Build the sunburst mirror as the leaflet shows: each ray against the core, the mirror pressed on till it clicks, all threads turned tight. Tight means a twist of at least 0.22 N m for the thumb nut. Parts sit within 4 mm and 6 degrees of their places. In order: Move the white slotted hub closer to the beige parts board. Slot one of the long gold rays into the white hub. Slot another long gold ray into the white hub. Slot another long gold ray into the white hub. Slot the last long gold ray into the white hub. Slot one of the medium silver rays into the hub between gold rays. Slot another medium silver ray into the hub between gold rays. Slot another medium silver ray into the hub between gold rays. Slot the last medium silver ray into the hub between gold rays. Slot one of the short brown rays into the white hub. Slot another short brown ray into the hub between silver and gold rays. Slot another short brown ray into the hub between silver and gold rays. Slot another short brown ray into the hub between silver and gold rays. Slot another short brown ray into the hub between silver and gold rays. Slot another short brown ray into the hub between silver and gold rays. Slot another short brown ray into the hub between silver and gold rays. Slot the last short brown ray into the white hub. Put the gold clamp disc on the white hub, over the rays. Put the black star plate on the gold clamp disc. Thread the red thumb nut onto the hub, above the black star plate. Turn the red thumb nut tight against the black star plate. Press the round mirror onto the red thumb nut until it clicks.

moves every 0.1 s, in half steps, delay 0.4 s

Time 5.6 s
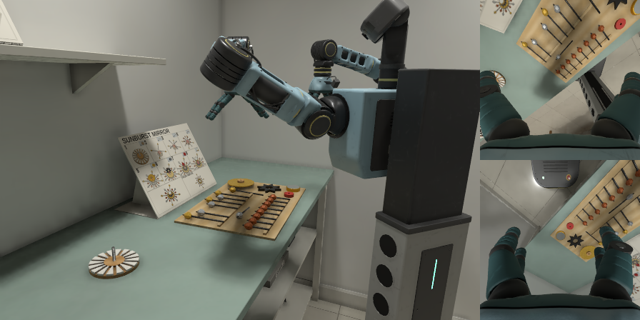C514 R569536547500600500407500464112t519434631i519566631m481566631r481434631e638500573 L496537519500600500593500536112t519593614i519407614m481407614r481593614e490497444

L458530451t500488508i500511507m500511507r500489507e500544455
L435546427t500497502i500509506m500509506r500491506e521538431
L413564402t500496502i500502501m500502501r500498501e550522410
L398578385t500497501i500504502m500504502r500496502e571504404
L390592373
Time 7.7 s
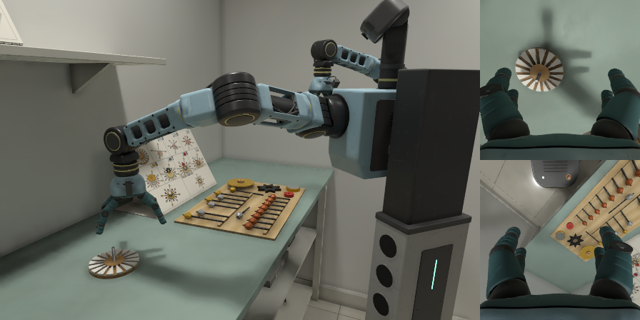C514 R568536547500600500407500464112t519434631i519566631m481566631r481434631e638500573 L428597446502600501593497536112t519576625i519424625m481424625r481576625e496516425

hold
hold
hold
hold
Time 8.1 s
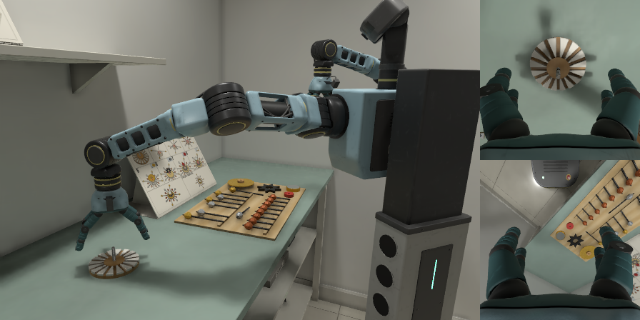C514 R568536547500600500407500464112t519434631i519566631m481566631r481434631e638500573 L421602439501600500593499536112t519576625i519424625m481424625r481576625e492521428

hold
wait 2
L504498499
hold
hold
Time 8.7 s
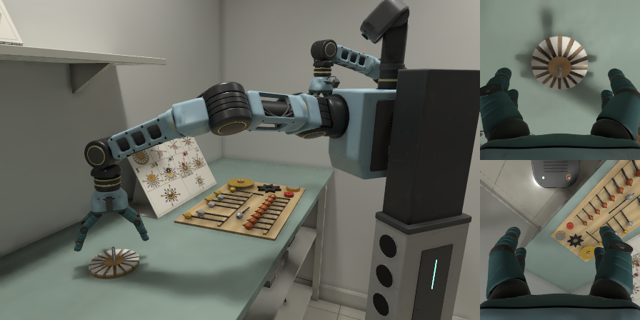C514 R568536547500600500407500464112t519434631i519566631m481566631r481434631e638500573 L421602438500600500593500536112t519576625i519424625m481424625r481576625e492520428

hold
L502520498
L503540496
L503558496
L503560496
L504554499
L502546498
L504534501
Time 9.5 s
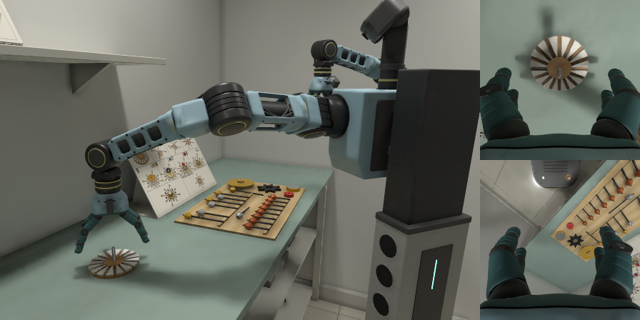C514 R569536547500600500407500464112t519434631i519566631m481566631r481434631e638500573 L421605438500600500593500536112t519576625i519424625m481424625r481576625e492521429

L502526500
L502516500
hold
hold
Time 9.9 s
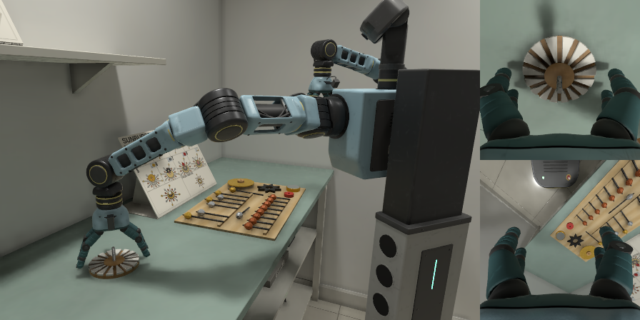C514 R568536547500600500407500464112t519434631i519566631m481566631r481434631e638500573 L421614438500600500593500536112t519576625i519424625m481424625r481576625e489524431

hold
Lt500496503i500506504m500506504r500494504
Lt500490506i500512506m500512506r500488506
Lt500490505i500512505m500512505r500488505
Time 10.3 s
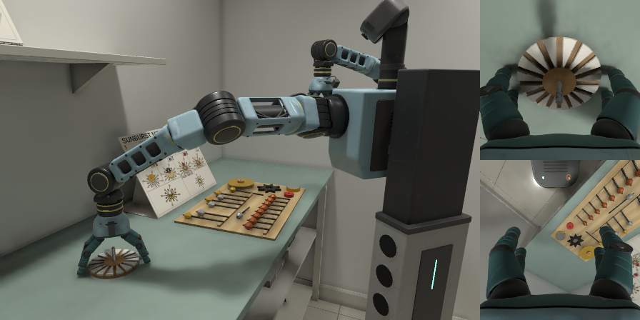C514 R568536547500600500407500464112t519434631i519566631m481566631r481434631e638500573 L421618438500600500593500536112t519576625i519424625m481424625r481576625e488526433

Lt500489503i500512503m500512503r500488503
Lt500490502i500502501m500509502
Lt500497501i500501500m500505501
Lt500493503i500513504m500510503r500491503
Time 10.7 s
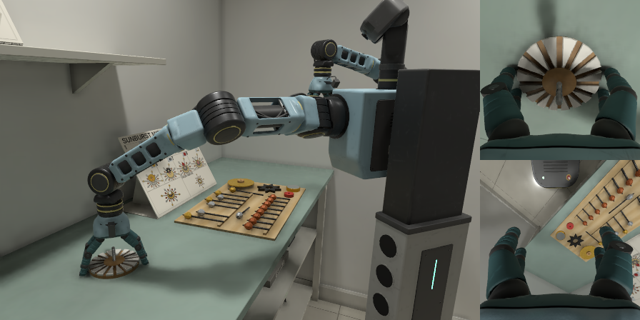C514 R569536547500600500407500464112t519434631i519566631m481566631r481434631e638500573 L421618438500600500593500536112t519570629i519430629m481430629r481570629e488526433

Lt500488504i500524506m500519505r500483505
Lt500483504i500529506m500525505r500477505
hold
Li500526505
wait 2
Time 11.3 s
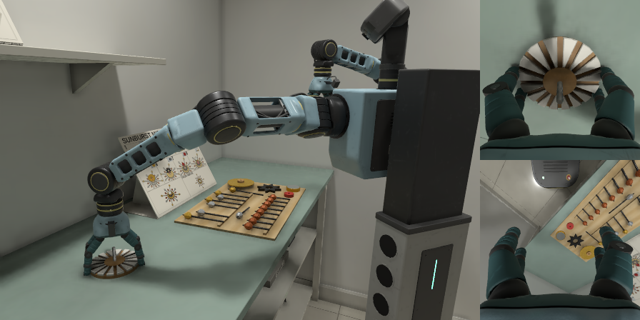C514 R569536547500600500407500464112t519434631i519566631m481566631r481434631e638500573 L421617438500600500593500536112t519564631i519436630m481438631r481562631e488526433

L502490498
L506476501
L523456506
L548440515e542460451
L588444529
L618462541
L637492548
L639518549
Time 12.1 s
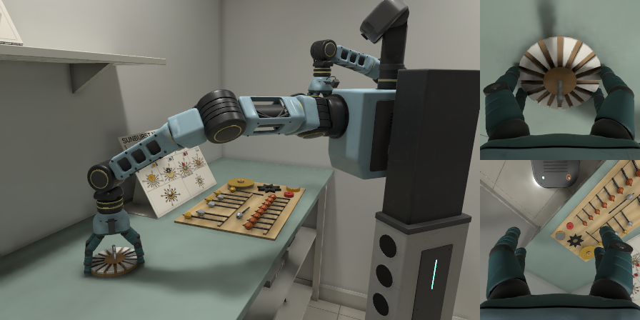C514 R568536547501600500407501464112t519434631i519566631m481566631r481434631e638500573 L421615438500600500593500536112t519564631i519436630m481438631r481561631e489524431

L617532540
L586534531e518486489
L552530518
L527526507
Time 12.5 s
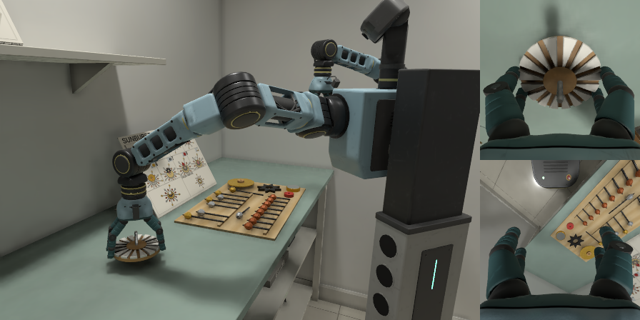C514 R569536547500600500407501464112t519434631i519566631m481566631r481434631e638500573 L436608443499600499593501536112t520564631i519436630m481438631r481561631e500515422

L512520502
L506516499t499488503i501520504m501516503r501485503
L504510501t500496501i500506502m500505501r500495501
Lt500501500i500499500m500499500r500501500
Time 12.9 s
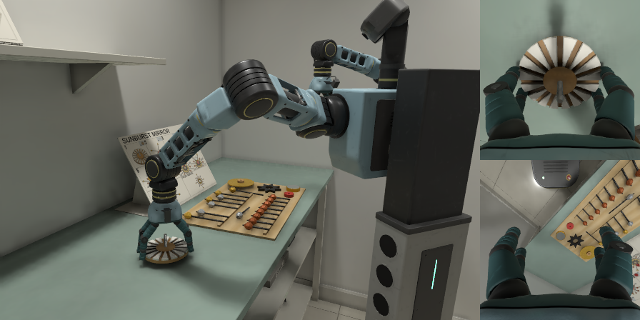C514 R568536547500600500407501464112t519434631i519566631m481566631r481434631e638500573 L451614449499600500593501536112t520564631i519436630m481439631r481561631e504510419

Lt500503500i500497500m500497500r500503500
L502500498t500505499i500496499m500496500r500505500
Lt499510495i500490495m500489495r500512495
Lt499507496i500493496m500488494r500512494
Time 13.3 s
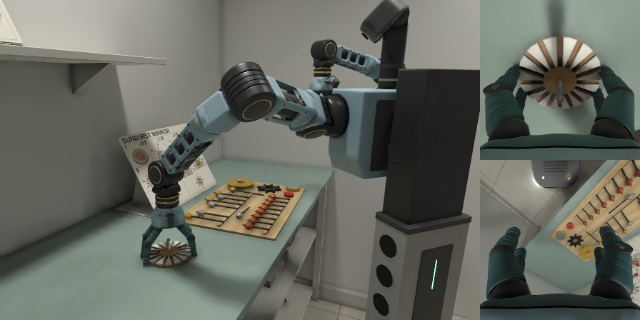C514 R568536547500600500407500464112t519434631i519566631m481566631r481434631e638500573 L453617449500600500593500536112t520564630i519435630m481438631r481562631e503511420

Li500496497m500491495r500510494
Lm500497499r500503498
Lt500499500m500501500r500499500
Lm500502501r500498501
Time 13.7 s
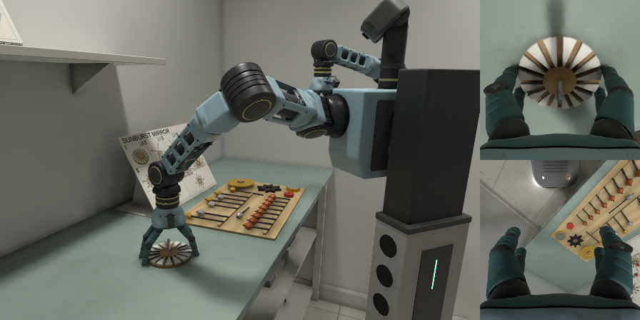C514 R569536547500600500407500464112t519434631i519566631m481566631r481434631e638500573 L453617449500600500593500536112t520571629i519430629m481432630r481568630e503512420

Lr500498501
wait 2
R502496498 L502494500
R502484498e498486500 L502484500e500488500
R502468498e498468500 L502466498e500470500
R502450498e498450500 L502448498e500454500
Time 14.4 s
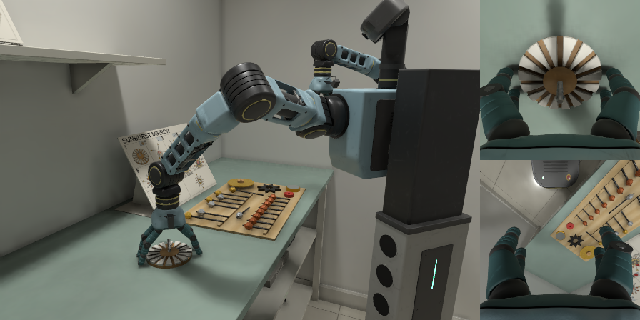C514 R568536547500600500407500464112t519434631i519566631m481566631r481434631e638500573 L453617449500600500593500536112t519574626i519426626m481426626r481574626e503512420

R504434499e496440497 L502434498e502442498
R504430499e496438497 L502430498e502440498
R504432499e496438497 L502432498e502440498
R502440498e496440499 L502438498e500442500
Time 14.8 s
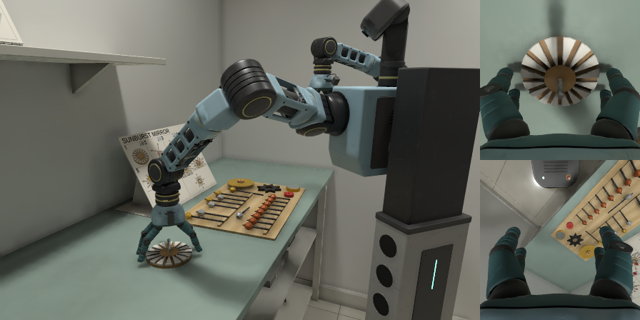C514 R568533547500600500407500464112t519434631i519566631m481566631r481434631e638498573 L453614449500600500593500536112t519574626i519426626m481426626r481574626e503510420

R502440498e498440500 L502438500e498440502
R502440498e498440500 L502438500e498440502
R502440498e498440500 L502440500e498442502
R504446499e498442500 L502446498e496444501
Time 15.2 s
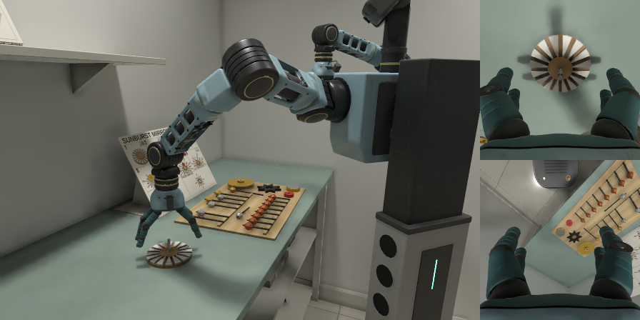C514 R569522547500600500407500464112t519434631i519566631m481566631r481434631e638487573 L453603449500600500593500536112t519574626i519426626m481426626r481574626e503498419

R504458499e500450502 L502458498e493454503
L502474498
hold
R502496498
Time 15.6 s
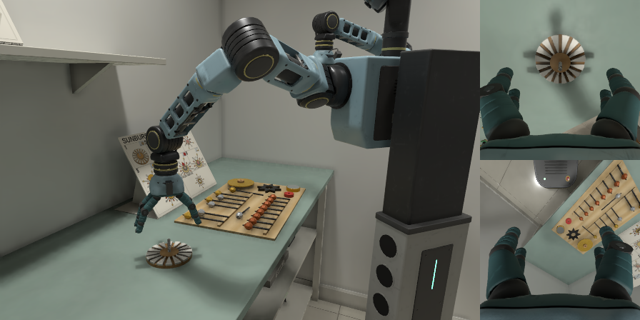C514 R568514547500600500407500464112t519434631i519566631m481566631r481434631e638480573 L453594449500600500593500536112t519574626i519426626m481426626r481574626e503491419

hold
hold
L504498501t500501500i500499500
L506498511500498500500t500491505i500510505m500511505r500488505
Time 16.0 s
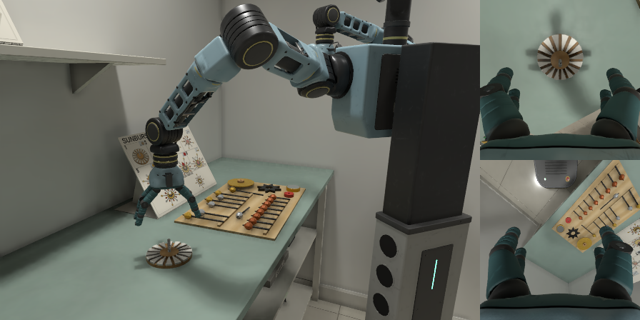C514 R568510547500600500407500464112t519434631i519566631m481566631r481434631e638473573 L453591449500600500593500536112t519574626i519426626m481426626r481574626e503485420

L509498530502494500500t500490505
L512498563504484503500t500489504i500510504m500510504
L516498597506476503500t500489501i500509502m500511501r500488501
L522498628506468503500t500487500i500514501m500513500r500487500
L528498652507462503500t500488500i500513500m500512500r500488500e454520540
L532498665507458503500t500488500i500512500m500512500r500488500e448532547
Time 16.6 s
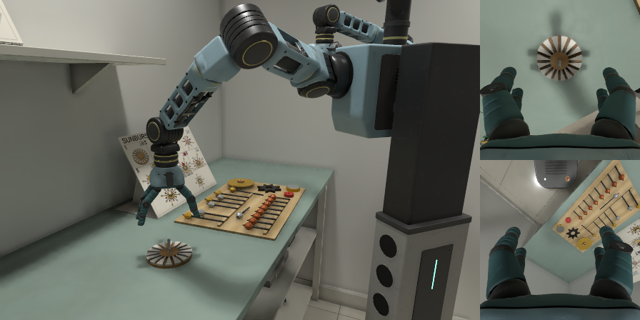C514 R568510547500600500407500464112t519434631i519566631m481566631r481434631e638473573 L453591451500600500593500537112t519567630i519432629m481433630r481567630e502485420

L533498671509456506500t500488500i500511500m500512500r500488500e445542555
L530504673509456506500t500488500i500512500m500512500r500488500e438554570
L530510673509456508500t500488500i500512500m500512500r500488500e438560578
L530520675507456507500t500488500i500512500m500512500r500488500
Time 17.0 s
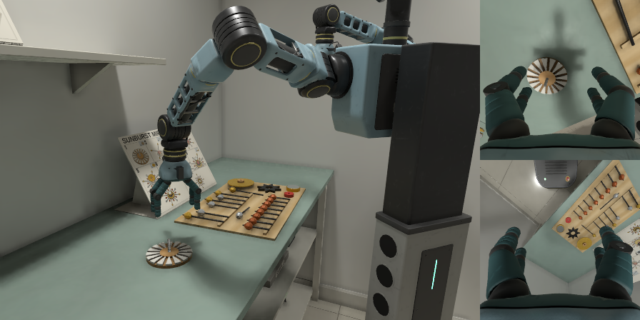C514 R568510547500600500407500464112t519434631i519566631m481566631r481434631e638473573 L455591468498600502586500550091t519552631i519446631m481447631r481553631e497486425

L532528675507456507500t500488500i500512500m500512500r500488500
L532534675507456507500t500488500i500512500m500512500r500488500
L532538673507458507500t500495500i500512500m500512500r500489500
L531536661506460509500t500495500i500505500m500505500r500495500
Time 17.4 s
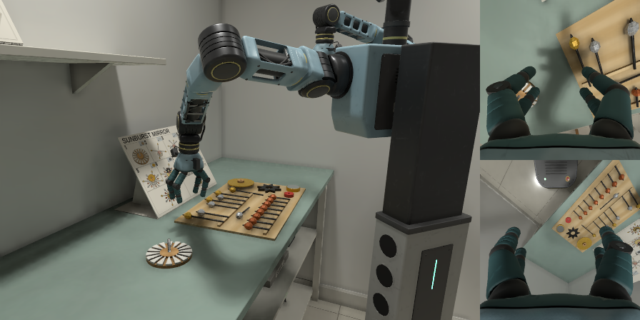C514 R568509547500600500407500464112t519434631i519566631m481566631r481434631e638473573 L460591495494600505572500569063t519538631i519459631m481460631r481540631e488493434

L528534642506464509500i500506500m500505500r500496500
L522528610505472507500t500496499i500504499m500504499r500496499e499552604
L516520576503480505500t500493498i500511497m500511497r500489497e502532574
L510512543t500501500i500502500m500501500r500499500
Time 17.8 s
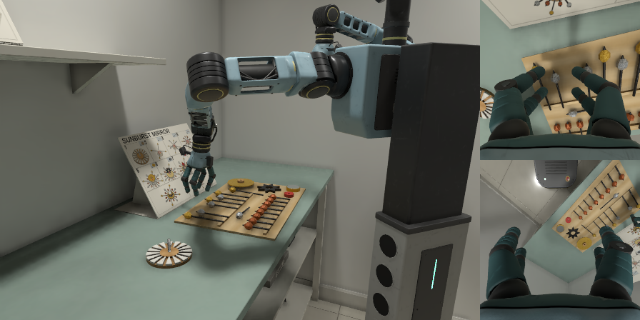C514 R568510547500600500407500464112t519434631i519566631m481566631r481434631e638473573 L464597523490599506554501584036t519524631i519472631m481474631r481526631e479506453

L505504517502494502500t500502501
hold
hold
hold
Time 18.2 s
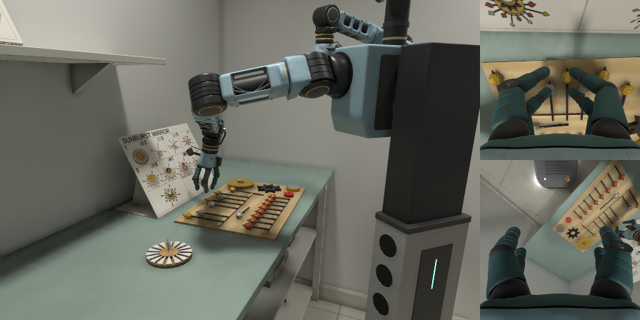C514 R568509547500600500407500464112t519434631i519566631m481566631r481434631e638473573 L467602543486599506539500592024t519519630i519479630m481480630r481520630e478516470

Li500499500
L502502498
L498514500502500502500
L496530501
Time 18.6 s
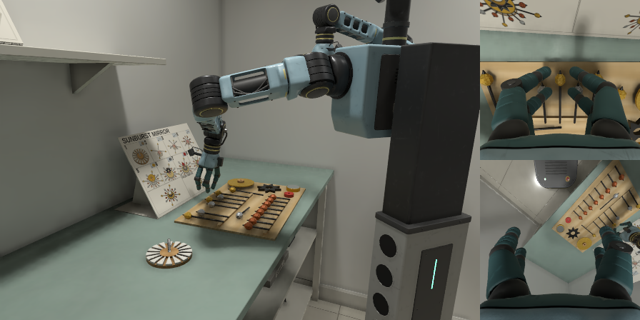C514 R568509547500600500407500464112t519434631i519566631m481566631r481434631e638473573 L468603545485599506536500593026t519521631i519479631m481479631r481521631e478516472

L495544503
L498550502
L500544500
L502534498t500494500i500505500m500505500r500495500
L500520498
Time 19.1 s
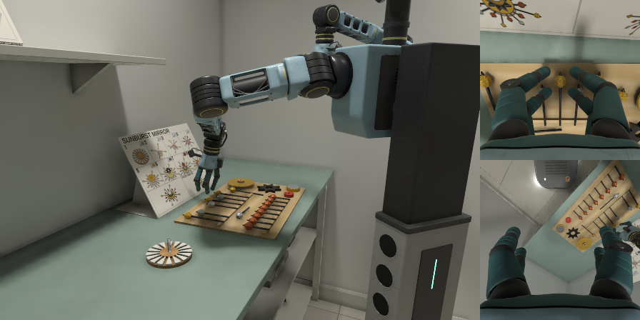C514 R568509547500600500407500464112t519434631i519566631m481566631r481434631e638473573 L467604545484599506536500593027t519521631i519478631m481479631r481521631e478517473

L502510498t500494500i500505500m500505500r500495500
Lt500495500i500505500m500501500r500498500
Lt500499499i500501499m500502499
Lt500496498i500506498m500507498r500493498
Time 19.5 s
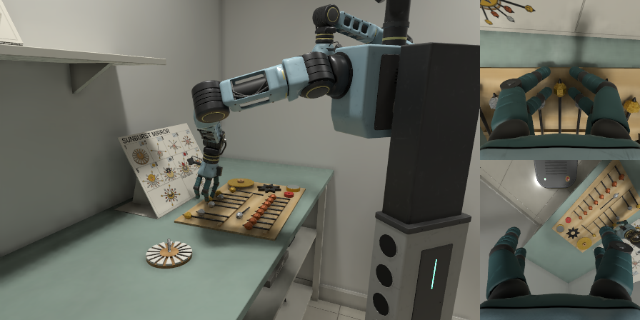C514 R568510547500600500407500464112t519434631i519566631m481566631r481434631e638473573 L466612546484598506536500593022t519518631i519480631m481481631r481519631e479521476

Lt500493497i500511496m500514495r500486495
Lt500489495i500517492m500520491r500480491
hold
L502496498i500508496m500519492
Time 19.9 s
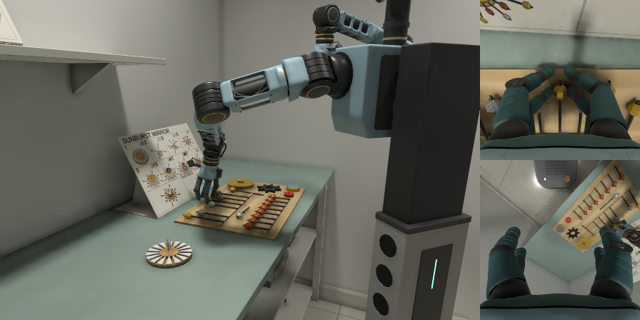C514 R568509547500600500407500464112t519434631i519566631m481566631r481434631e638473573 L466613546484598506536500593013t519513631i519485631m481482631r481518631e479521476

L502484498t500502501i500499501m500510497r500490497
L502470498t500506503i500492503m500504499r500496499
L504450491500498500500
L504436476500494500500t500501500i500498500m500508497r500492497
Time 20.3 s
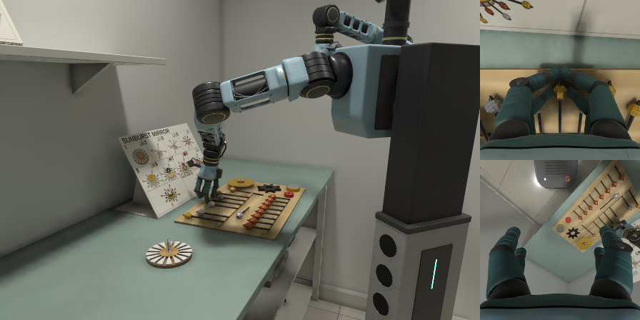C514 R568510547500600500407500464112t519434631i519566631m481566631r481434631e638473573 L466613546484598506536500593000t519506628i519495627m481484631r481516631e479521476

L502436447500484500500t500494497i500508497m500515494r500485494
L502446413500474500500t500491496i500514494m500520492r500480492
L500466374500462500500i500511495
L497482345498452500500t500498499i500504498m500515494r500485494
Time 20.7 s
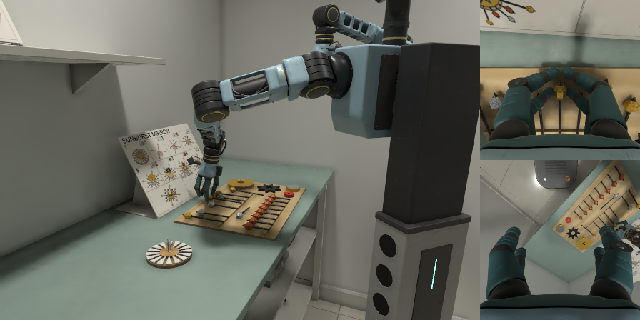C514 R568510547500600500407500464112t519434631i519566631m481566631r481434631e638473573 L467610546484598506536500593006t519511630i519490629m481483631r481517631e479519474

L494492326498446500500t500505502i500493502m500505498r500495498
L490498317498444498500t500506502i500492503m500504499r500496499
L486498314498442498500
L480500315498442498500t500497499i500503499m500511496r500488496
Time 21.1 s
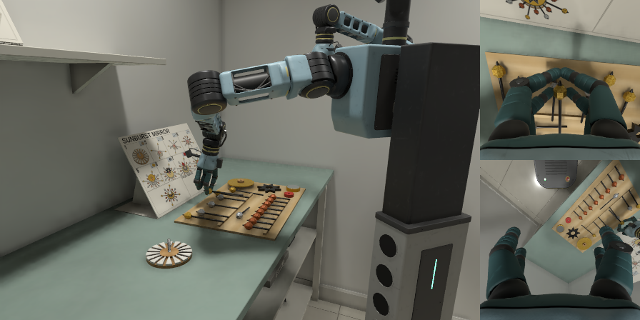C514 R568510547500600500407500464112t519434631i519566631m481566631r481434631e638473573 L466601535483598505525499597000t519507628i519495627m481484631r481517631e478513463

L474498316498442500500t500491496i500513494m500519492r500481492e546428419
L468498317498442500500t500491496i500514493m500520491r500480491e548438428
L463498318500444500500i500509496r500481492e551442434
L459498319500444500500t500502501i500499501m500510496r500490496e547454448
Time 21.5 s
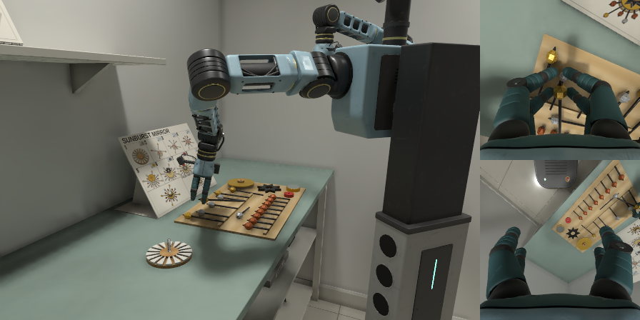C514 R568509547500600500407500464112t519434631i519566631m481566631r481434631e638473573 L465601507482598500497499600008t519512630i519488629m481483631r481518631e481501446

L453498320500444500500t500506503i500492503m500504499r500496499e540460461
L448498323500442500500e535474466
L442498324498442500500t500502501i500497501m500508498r500493498
L435500327498444500500t500494497i500508497m500515494r500485494
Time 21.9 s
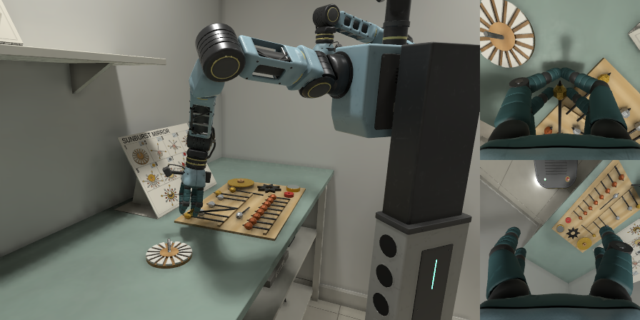C514 R568509547500600500407500464112t519434631i519566631m481566631r481434631e638473573 L460601479484598494466500594000t519507627i519495627m481484631r481516631e489490433

L431506328498444500500t500490496i500514494m500520492r500480492
L428512334500444500500i500512495e500542488
L430518344500448502500t500498499i500504498m500515494r500485494e491562492
L434520363500454502500t500505502i500493502m500505498r500495498
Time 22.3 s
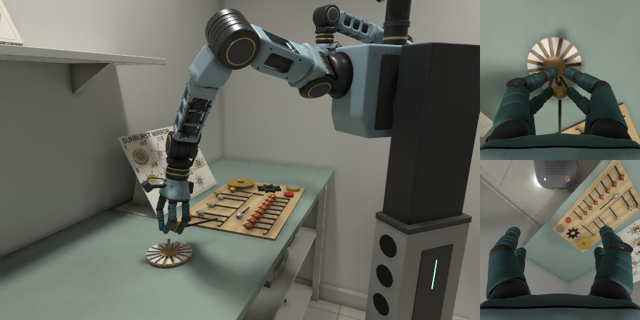C514 R568509547500600500407500464112t519434631i519566631m481566631r481434631e638473573 L452601451487599490439500579007t519512630i519489629m481483631r481517631e495485427

L448520397500464502500t500506502i500492503m500504499r500496499
L462514430498476502500
L479508461498486502500t500497499i500503499m500511496r500488496
Lt500491496i500513494m500519492r500481492
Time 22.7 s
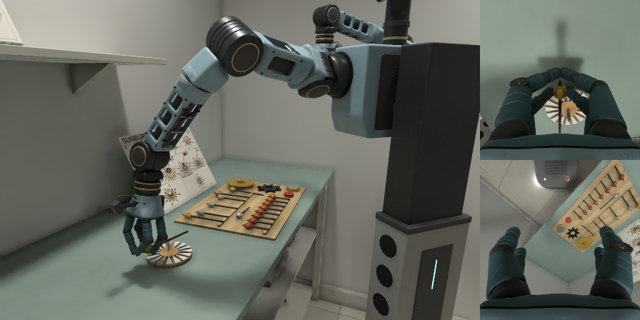C514 R568509547500600500407500464112t519434631i519566631m481566631r481434631e638473573 L441603424491599487418500557000t519507628i519495627m481484631r481517631e496490425

L497500493t500491496i500514493m500520491r500480491
Li500509496r500481492
Lt500502501i500499501m500510497r500490497
Lt500506503i500492503m500504499r500496499
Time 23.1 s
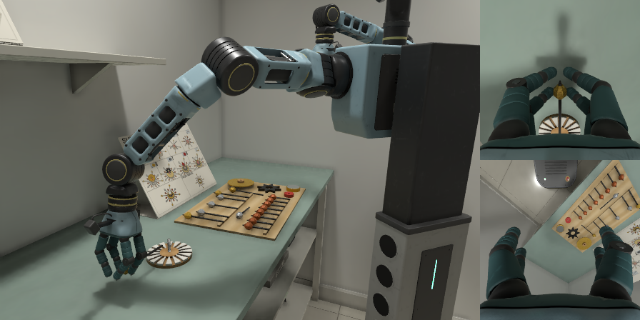C514 R568509547500600500407500464112t519434631i519566631m481566631r481434631e638473573 L433606410493599485409500542007t519511630i519488629m481483631r481517631e493499426

L504500501
L510506502t500502500i500497500m500508497r500493497
L516514501500498500500t500494497i500508497m500515494r500485494
L515526499t500490495i500514494m500520491r500480491
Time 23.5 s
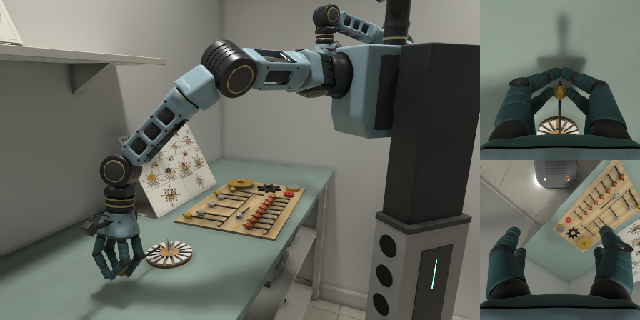C514 R568509547500600500407500464112t519434631i519566631m481566631r481434631e638473573 L433606409493599485409500541000t519507628i519494627m481484631r481516631e493500426

L511534498t500492497r500481492
L506534499t500498499i500504498m500515494r500485494
L502530500t500505502i500493502m500505498r500495498e499534504
L501520504502500500500t500506502i500492503m500504499r500496499e518542481
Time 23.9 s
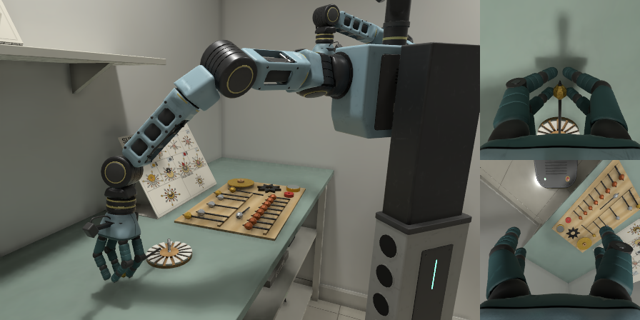C514 R568509547500600500407500464112t519434631i519566631m481566631r481434631e638473573 L434607409493599484409500541000t519508628i519493627m481484631r481517631e493500427

L504516503t500505502e537552464
L507512503500500500500t500498499i500503499m500512496r500489496e533548468
L507510503t500491497i500513495m500519493r500481493
Lt500491497i500514494m500520492r500480492
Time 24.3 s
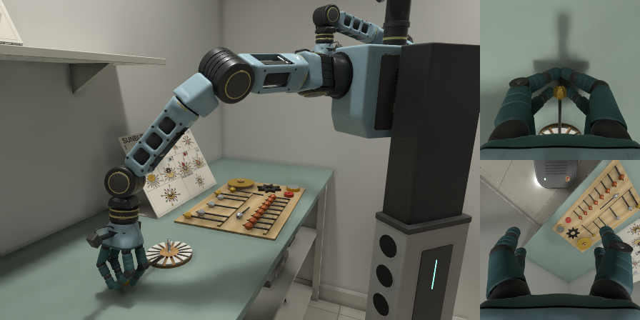C514 R568509547500600500407500464112t519434631i519566631m481566631r481434631e638473573 L434612409493599484409500541000t519508628i519493627m481484631r481517631e492504428

L505502505t500494498i500509496m500519492r500481492
Lt500500499i500502499m500513495r500487495
Lt500509502i500491502m500503498r500497498
Lt500515503i500484504m500495500r500504500
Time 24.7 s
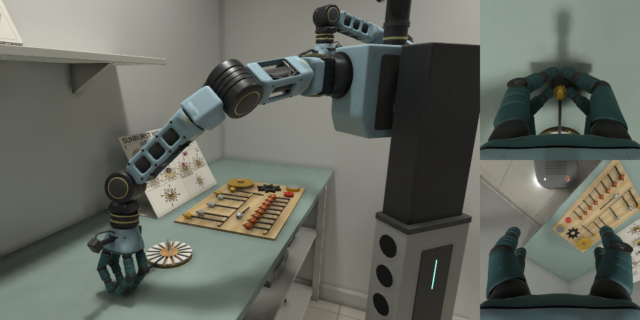C514 R569509547500600500407500464112t519434631i519566631m481566631r481434631e638473573 L435615410493599485409500541000t519508628i519492628m481484631r481517631e496510423

L502498498i500484504m500494501r500505501
Lm500494501r500505501
Li500496500m500497500r500503500
Li500499500m500499500r500501500
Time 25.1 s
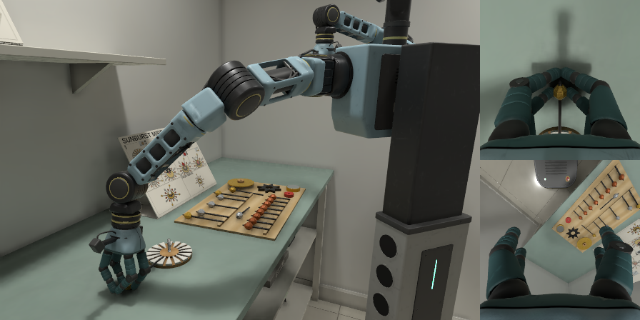C514 R568510547500600500407500464112t519434631i519566631m481566631r481434631e638473573 L435615411493599485409500541000t519509628i519493627m481484631r481517631e497511423

hold
hold
L502484500
L504468501
